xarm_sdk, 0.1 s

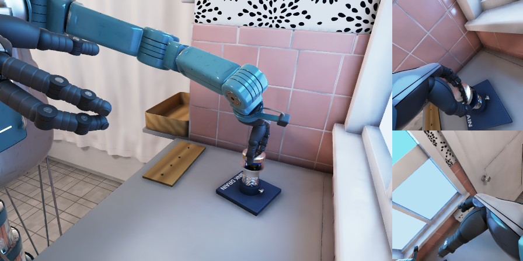R 476 -20 396, 57 75 -33, 67 -66 -34, 96, tips 15 -12 123, 21 106 124, 4 106 125. L 586 377 128, 0 0 -100, -5 -100 0, 59, tips 14 -9 124, 24 -83 126, 7 -83 125. Base. Camera 695 -228 469, -38 82 -43, 90 43 3
right.set_servo_cartesian([476.2, -20.0, 395.6, -133.8, -61.6, 2.9])
right.set_gripper_position(850)
right.move_thumb(15.0, -12.0, 123.1)
right.move_index(21.2, 105.6, 124.2)
right.move_middle(4.1, 106.3, 125.3)
left.set_servo_cartesian([586.3, 376.6, 128.4, 179.8, -0.1, -2.6])
left.set_gripper_position(526)
left.move_thumb(14.4, -9.0, 124.4)
left.move_index(23.8, -83.4, 125.5)
left.move_middle(6.9, -83.3, 125.1)
base.move(0.0, 0.0, 0.0)

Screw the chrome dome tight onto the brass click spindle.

right.set_servo_cartesian([476.3, -20.1, 395.5, -133.7, -61.6, 2.9])
left.set_servo_cartesian([585.3, 376.5, 128.4, 179.9, 0.2, 6.9])
left.set_gripper_position(503)
left.move_thumb(15.4, -11.4, 124.4)
left.move_index(23.5, -83.0, 125.5)
left.move_middle(6.9, -82.8, 125.2)
base.move(-0.1, 0.1, 0.0)
